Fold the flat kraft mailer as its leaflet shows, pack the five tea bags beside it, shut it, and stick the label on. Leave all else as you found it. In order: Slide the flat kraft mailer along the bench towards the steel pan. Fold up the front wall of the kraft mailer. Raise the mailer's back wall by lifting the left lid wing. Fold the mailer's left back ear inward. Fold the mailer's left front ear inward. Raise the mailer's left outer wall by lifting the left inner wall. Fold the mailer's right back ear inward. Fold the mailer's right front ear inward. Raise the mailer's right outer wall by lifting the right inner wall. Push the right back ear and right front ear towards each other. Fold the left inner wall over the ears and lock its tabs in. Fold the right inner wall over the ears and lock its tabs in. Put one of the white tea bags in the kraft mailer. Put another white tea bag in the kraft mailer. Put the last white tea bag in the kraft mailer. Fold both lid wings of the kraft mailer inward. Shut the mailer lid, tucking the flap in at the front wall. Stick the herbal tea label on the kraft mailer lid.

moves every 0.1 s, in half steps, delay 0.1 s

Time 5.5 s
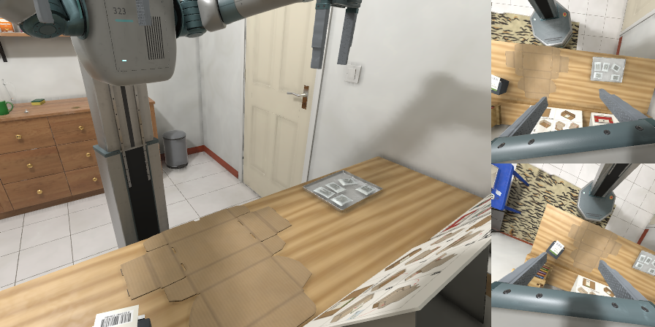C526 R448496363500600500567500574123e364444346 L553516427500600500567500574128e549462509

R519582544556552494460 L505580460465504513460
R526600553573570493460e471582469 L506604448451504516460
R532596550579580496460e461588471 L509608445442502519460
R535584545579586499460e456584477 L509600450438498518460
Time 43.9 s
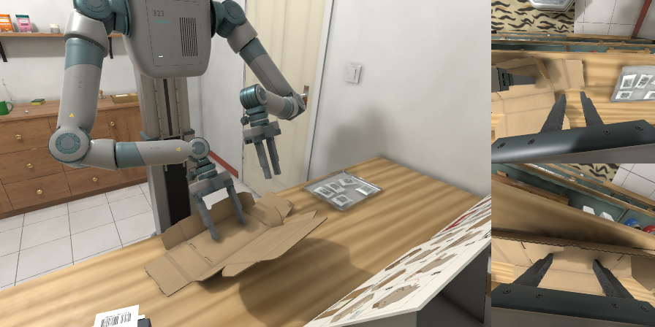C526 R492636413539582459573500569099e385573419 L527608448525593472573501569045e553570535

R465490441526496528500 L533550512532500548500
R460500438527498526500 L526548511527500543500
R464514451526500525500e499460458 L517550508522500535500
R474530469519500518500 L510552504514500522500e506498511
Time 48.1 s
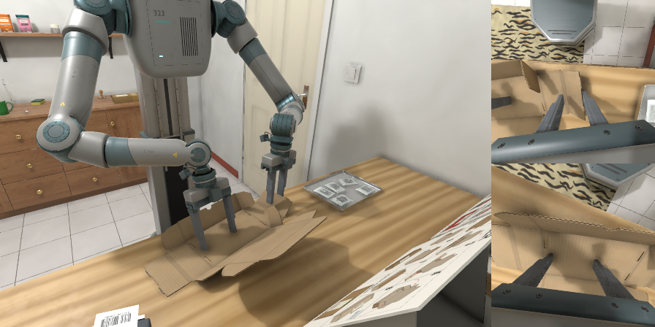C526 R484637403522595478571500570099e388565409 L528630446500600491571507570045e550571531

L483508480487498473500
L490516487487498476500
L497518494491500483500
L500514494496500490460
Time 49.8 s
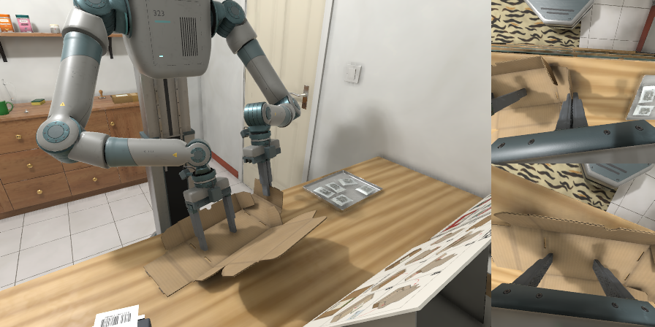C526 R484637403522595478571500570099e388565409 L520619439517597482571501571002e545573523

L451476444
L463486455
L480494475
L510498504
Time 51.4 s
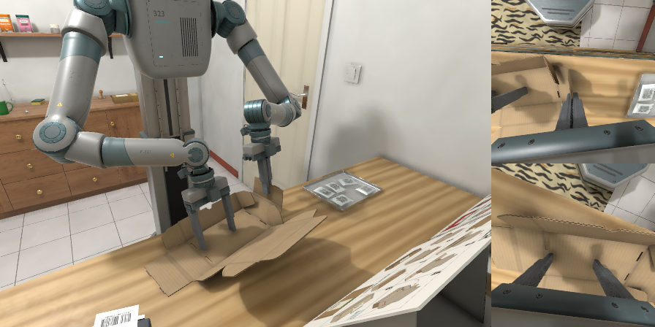C526 R483633404525596485572492569076e382562407 L522618440517597482571501571002e547573525

R462384482542504480460 L513504504500506500500
R449404461541504481460e395438465 L528504508500510500500
R443428439541504481478 L543506511500516500500
R445444422538504481500 L550510512500516500500
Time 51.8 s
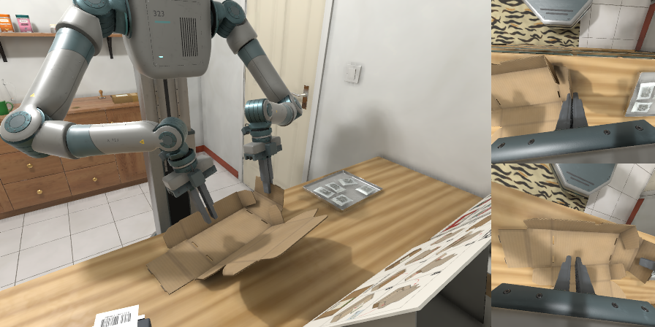C526 R477614401535593505572469563000e368554401 L524618441516597481573501568002e549571528

R461468406538504481500 L550510512500516500500
R479488393538504481500 L550510515500516500500
R496506384538504481500 L550506515501516499500e542474540
R505516385534506483500 L547506512501516499500
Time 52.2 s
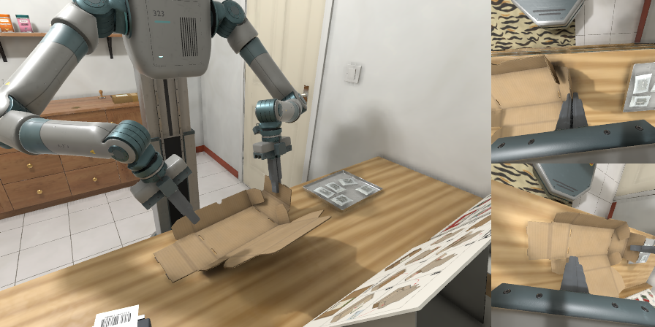C526 R470609386545586524568450553000e364549399 L531619443514597480579501561002e555568533

R507516418524504487500 L537504508501512499500
R505512452 L521504504500508500533
hold
hold
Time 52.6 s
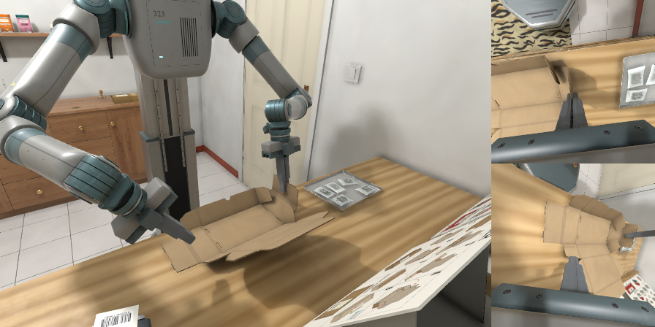C526 R471610374551579534565438544000e369549398 L537619445514597479583500556020e559565536

hold
L501498499
L503462500
L500424500
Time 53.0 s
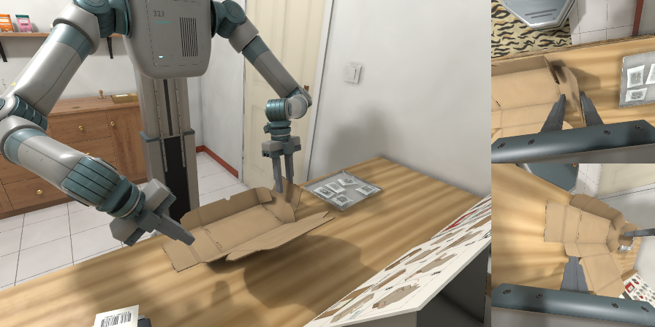C526 R470610374551579534565439544000e369549398 L537618445514597479583500555035e559565535

L484414493493500496500
L464430479489500492500
L440466461
L426496444
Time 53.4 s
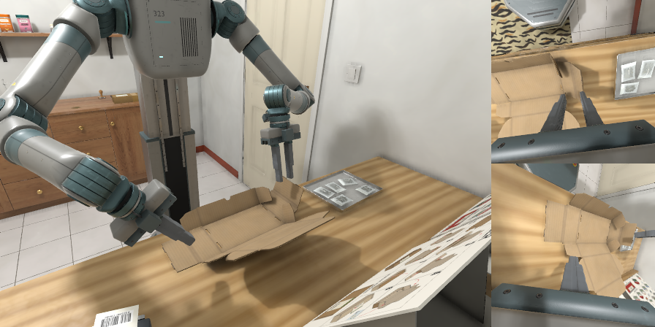C526 R470611374551579534565439544000e369549398 L533606444516596475583500556035e559564531

L417520436
L417536433499500499540
L427558443499500499540
L440578453499500501540e447530471
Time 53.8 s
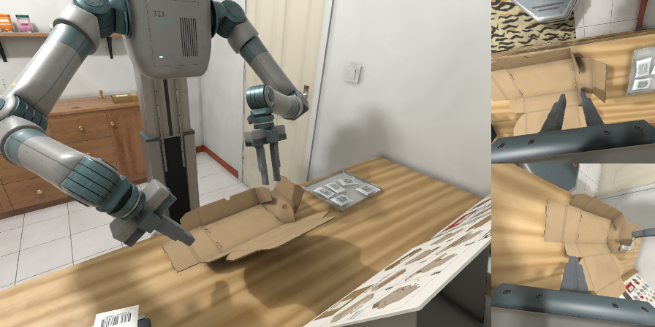C526 R470611374551579534565439544000e369549398 L520608434517595474583500556065e549569520

L453596465499500501525e455530489
L464600474
L477578483
hold
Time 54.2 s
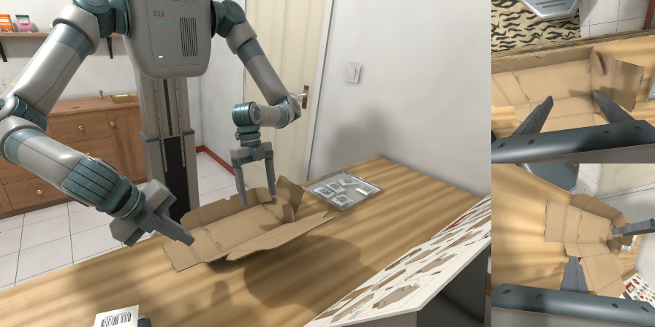C526 R470611374551579534565439544000e369549398 L512622429517595474583500556101e542573518

hold
hold
hold
hold
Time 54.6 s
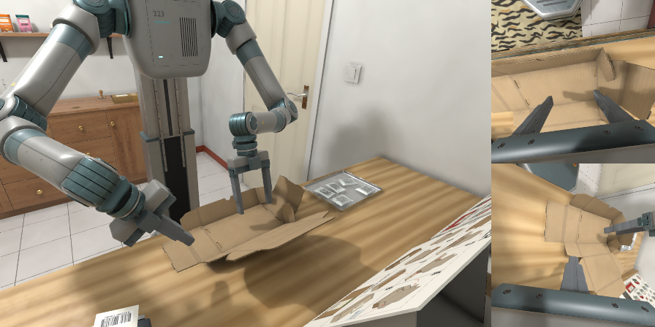C526 R470611374551579534565439544000e369549398 L511625428517595473583501556101e542574518

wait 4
R507504498
hold
hold
R506504497 L503504500
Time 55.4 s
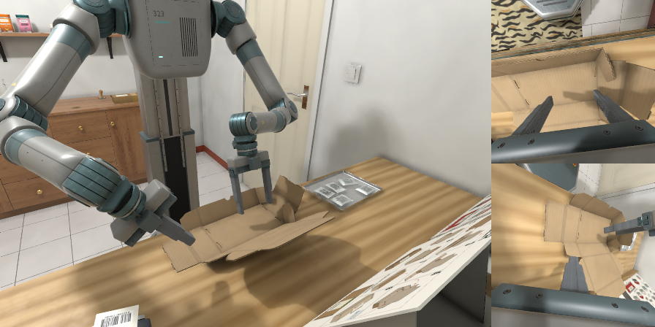C526 R471611374551579534565439544000e369549398 L511625428517595473583501556101e542574518

hold
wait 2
R527538481 L501540493500498500500
R550574465501498501500 L501574490
R569602467 L501588490
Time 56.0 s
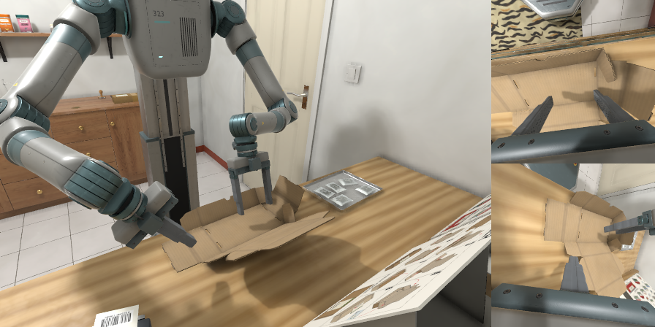C526 R474615372551579534565438544000e375551398 L511629427517595473583501556101e540575518

R572608481 L504576493500498500500
R568604505 L504552496
R556592526 L500536500
R529552548
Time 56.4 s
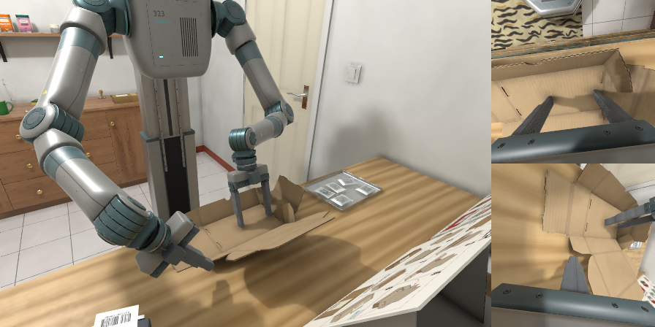C526 R483629371551579536565438544000e389554400 L512637427518595474582500557101e538576519

R502510564
R491472578500500500500e391514509
R494458589e394508506
R518460593e428506505
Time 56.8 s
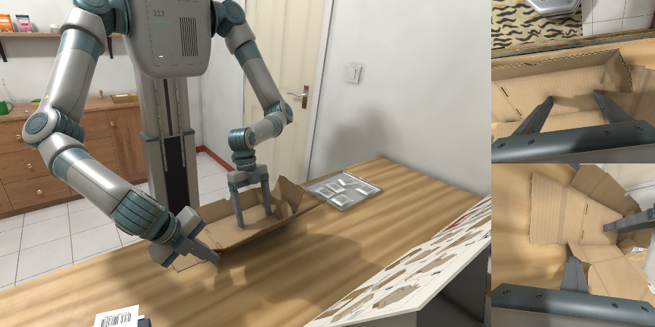C526 R484629383550579534565439545000e383558403 L512637427519594473582500557101e537576519

R545474586
R573498565
R585522544
R571526522
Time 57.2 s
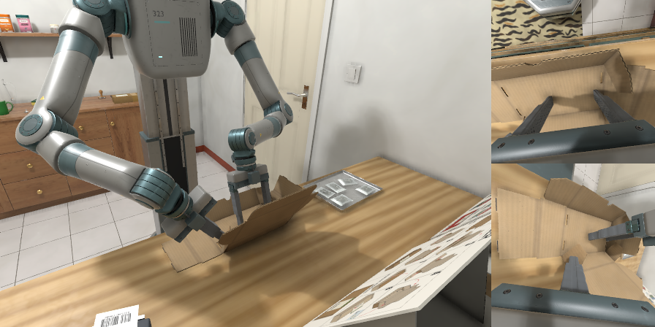C526 R492626395550579535565439545000e385560405 L512637427519594473582500557101e537577519

R537520505
R479502499496502499500
R429486495494506497500
R391480489490508496500
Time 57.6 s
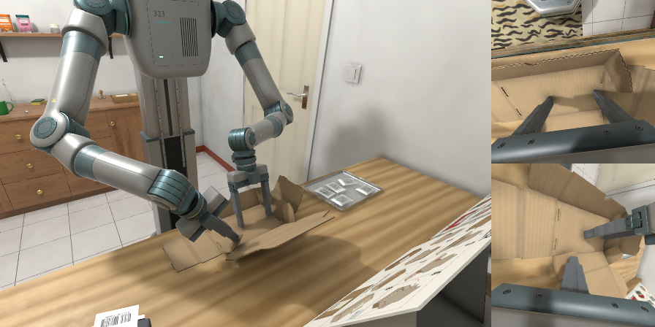C526 R495627397551579534565439545000e388561406 L512637427519595473582500557101e537577518

R377480483490508496500
R372486485490508496500
R374490495490508496500
R379490516490508496500
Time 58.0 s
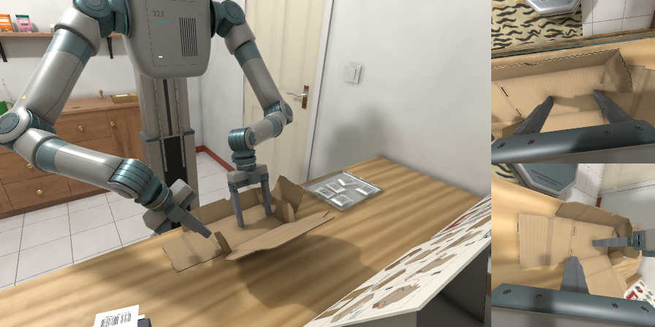C526 R472624395555580526566440545000e360559407 L512637427519595473582500557101e537577519

R385490538490508496500
R393492561490508496500e348454542
R403496576490508496500
R421504593490508496500
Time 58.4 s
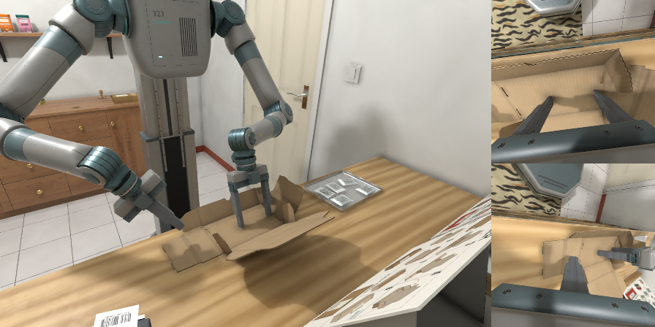C526 R454622403557580517567442546000e338553413 L512637427519595473582500557101e538576519

R439514603491508494500
R473532594493506496500
R502552575494504497500
R533570546
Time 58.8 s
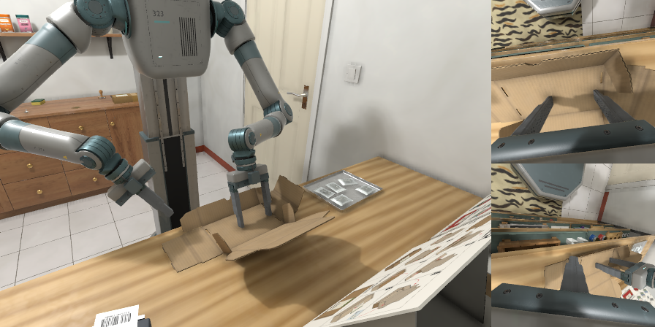C526 R447625419560579511567442546000e327554422 L512637427519594473582500557101e537576518

R551572519
R563544486
R569506458
R577474449
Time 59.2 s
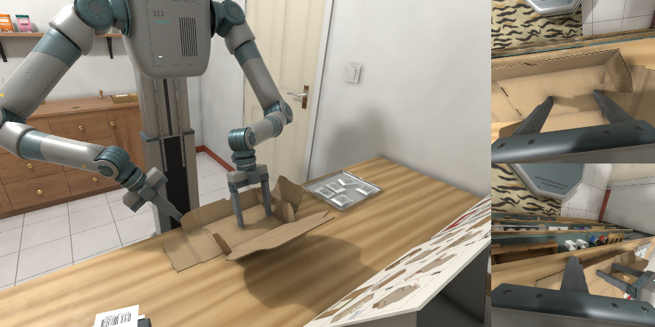C526 R455632419560579510567443546000e335561423 L512637427519595473582500557101e537576518

R587460456
R596462482
R601472509
R588496541
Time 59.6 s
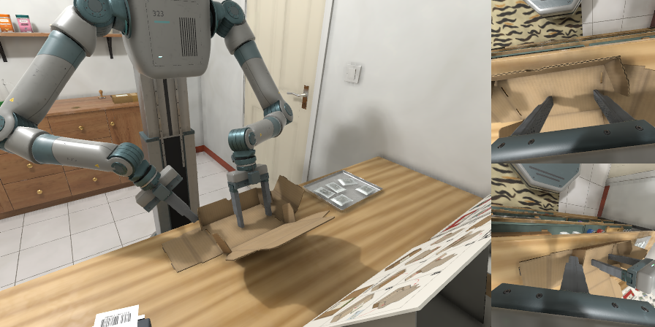C526 R469626415560579511568443546000e348565419 L512637427519595473582500557101e537576518

R570516563
R545520555
R520516528499500501500
R491502472497498514500
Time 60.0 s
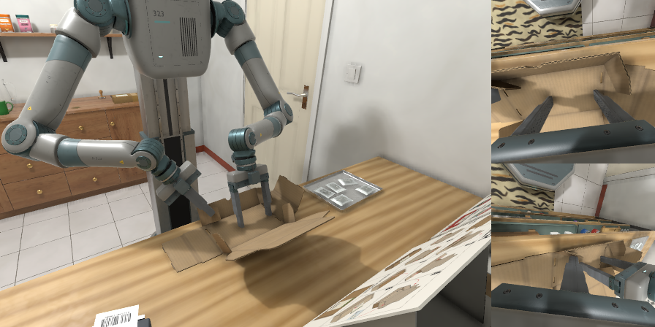C526 R478627423560579510568443546000e355571423 L512637427519595473582500557101e537576518

R464496426495494531500
R442494393494492544500
R426500384494492550540
R421512384494492552540
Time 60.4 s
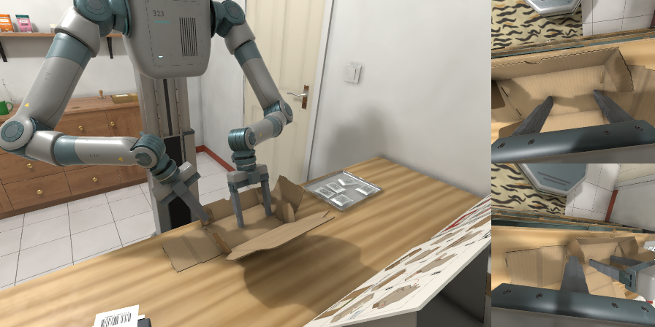C526 R470627411544590509576458550000e359565413 L512637427519595473582500557101e537576518

R418524384492492554540
R419534385491492552514
R426538392491492550500e533460457
R447530420495494537500
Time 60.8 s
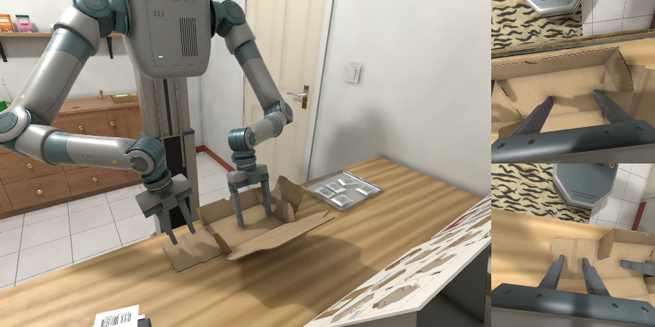C526 R457631393517598506582483555045e365558405 L512637427519595473582500557101e537576518

hold
hold
hold
hold
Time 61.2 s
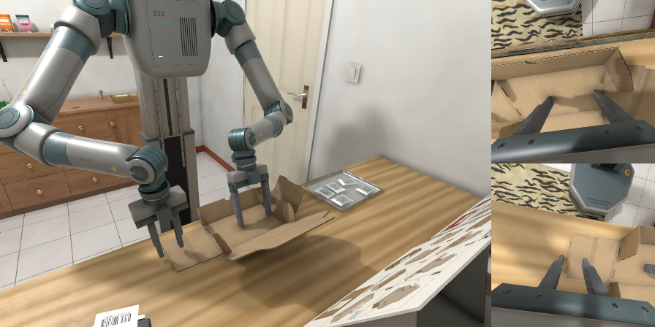C526 R453632388507600506582491556045e369556403 L512637427519595473582500557101e537576518

hold
R506516497
R507528498
R507538501
R507540501
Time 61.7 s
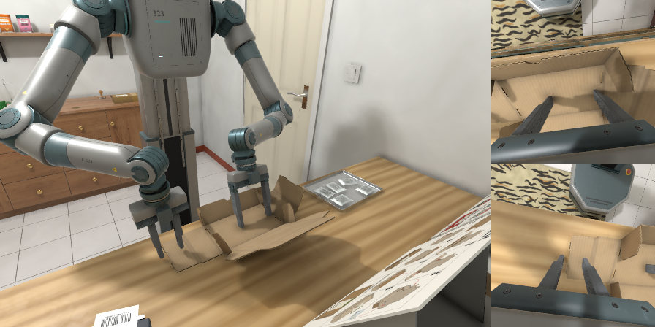C526 R453634388507600506582491557045e369557403 L512637427519595473582500557101e537576518

hold
R507520498
R517510505
R527508512
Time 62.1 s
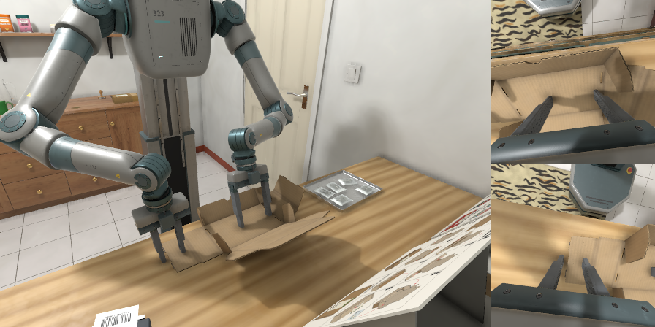C526 R454638388507600505582491556045e371558404 L512637427519595473582500557101e537576518

R528508514500500500500
R521506510
R513494504
R513480504
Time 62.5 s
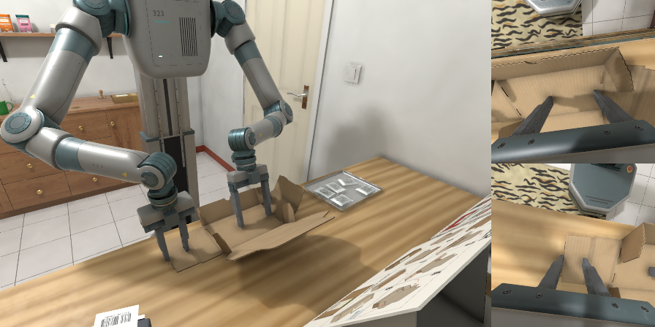C526 R456638390506600504582493556046e373559404 L512637427519595473582500557101e537576518

R516466507
R521460510
R526460514
R531464517
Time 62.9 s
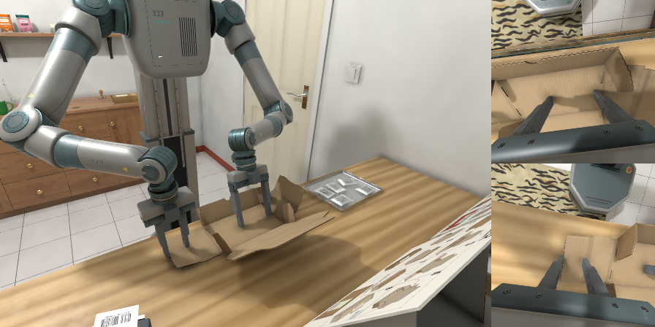C526 R457632390506600504582493556046e373557403 L512637427519595473582500557101e538576519

R534470519
R540476522
R544482526
R546492528501500496500
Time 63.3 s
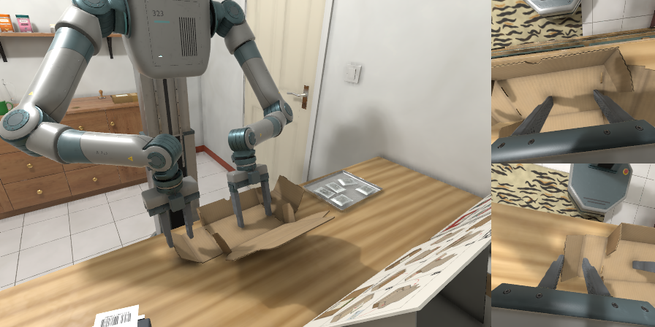C526 R460626393505600504583493556046e376556402 L512637427519594473582500557101e537576519

R536510521489500492500
R523530511476500488500
R511546503464500485500
R507554501463500484500
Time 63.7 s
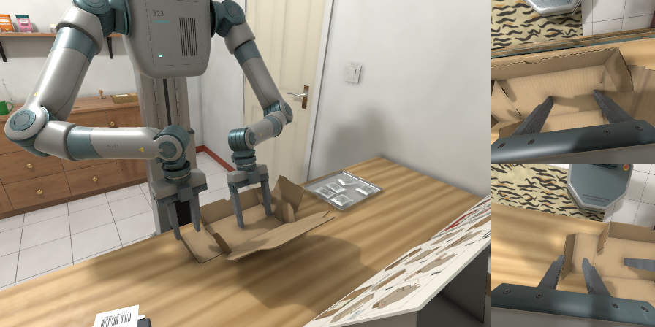C526 R463624395507600495583497556046e376558403 L512637427519594473582500557101e537576518

R513552504476498485500
R520546511490498487460
R527538515501498487460
R531534519507498487460
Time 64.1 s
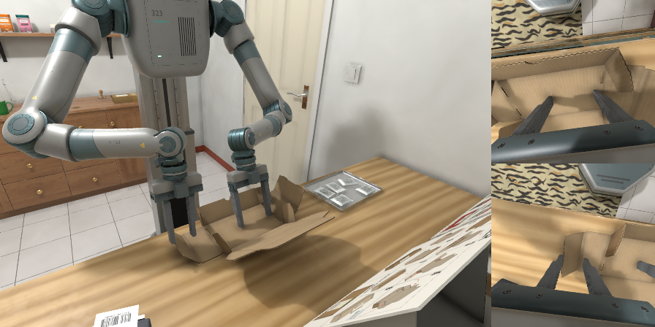C526 R461627393509597477583506556025e373560406 L512637427519594473582500557100e538576519

hold
hold
hold
R500498497
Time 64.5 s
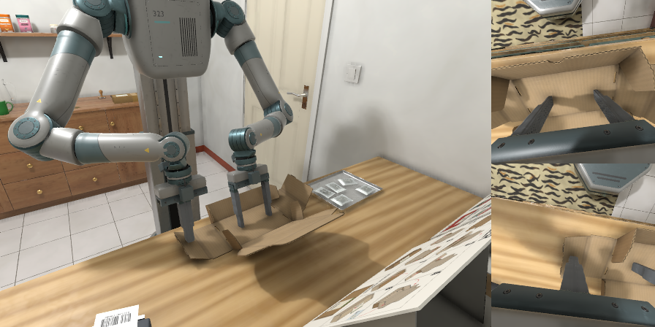C526 R465631395513597480582501557000e373562407 L512637427518595474582500557101e537576518

R503478500
R510454504e496482485
R523438511
R534434516
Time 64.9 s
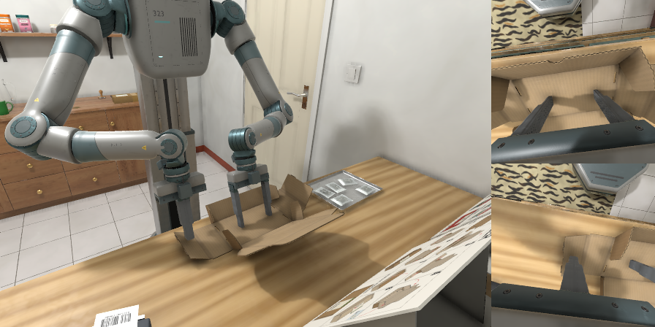C526 R465626396514597480583500556000e373560405 L512637427519595473582500557101e537576519

R546442525
R553452532
R561466537
R563480539
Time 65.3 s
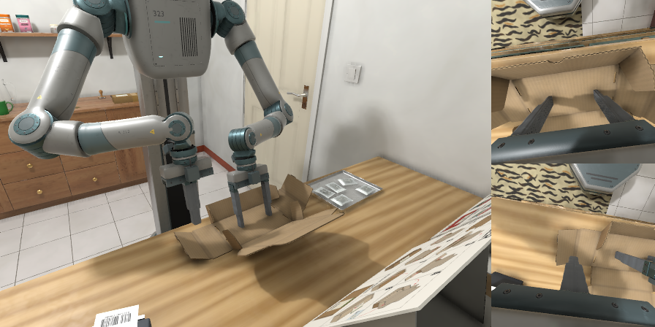C526 R471616401514597480583499556000e381560404 L512637427519595473582500557101e537576518

R548492528
R527500512
R494506492
R470510474
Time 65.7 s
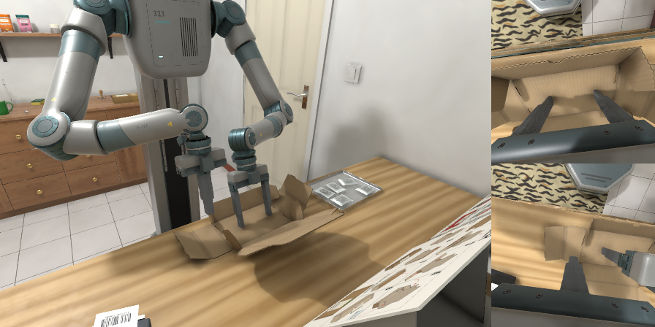C526 R478613405514597480583500556000e387561405 L512637427519595473582500557101e537576518

R454520464
R453526462500500500535e438488492
R466524472
hold
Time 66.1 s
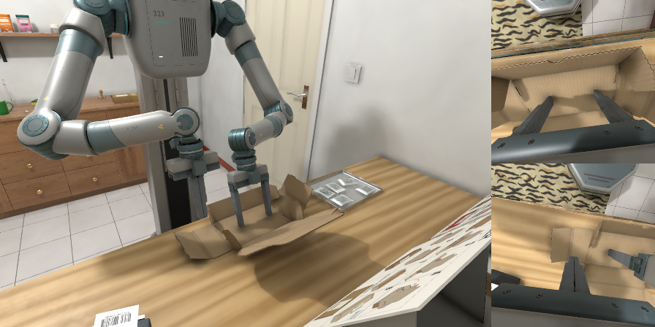C526 R471616401514597480583500556031e379559404 L512637427519595473582500557101e537576519

hold
R501500496501500501540
R507468498501502501540
R511436500503508500540
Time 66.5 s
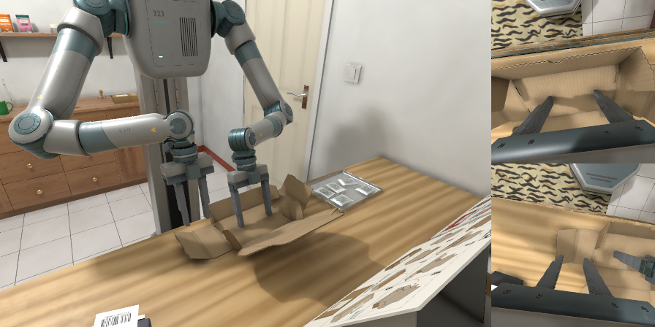C526 R470616400514597480583500556075e378558403 L512637427519595473582500557101e537576518

R517434503510532498540
R517454505518558498534
R521480510524580498500
R523494511525588497500e538520518
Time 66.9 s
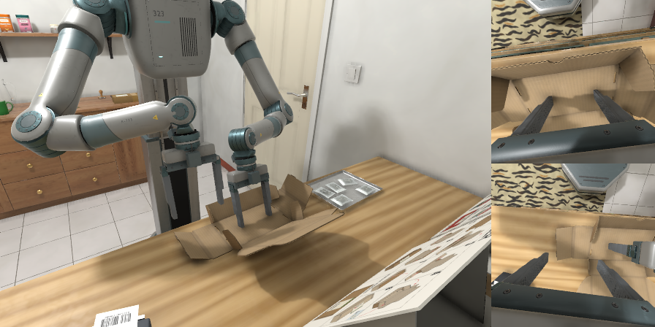C526 R471607400512598482590497544120e382558403 L512637427519595473582500557101e537576518

R524500512527592495500e528500500
R524504510527592495500e518492493
R523508508527592495500e513500501
R518514507528592497500e503502503
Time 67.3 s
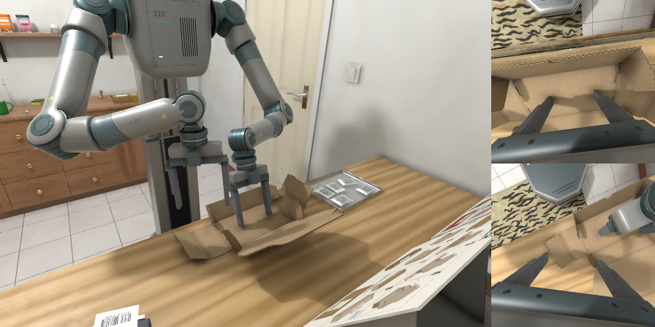C526 R475606403508599493599491489120e389559404 L512637427519595473582500557101e537577518

R514520503527592495500e492512511
R508526500527594495500e482524521
R507532498528594494500e478538534
R504532499527588495500
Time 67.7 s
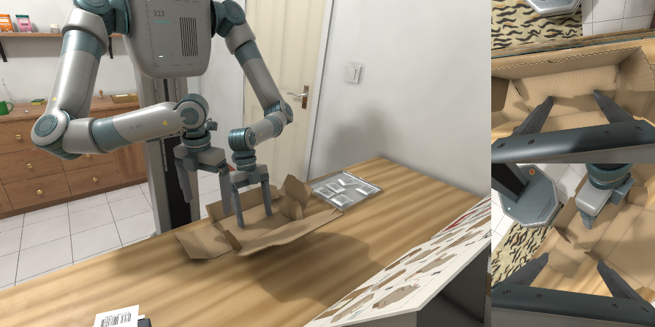C526 R477608404510599504580494440120e389562406 L512637427519595473582500557101e537576518

R503526497520564497500
hold
hold
hold
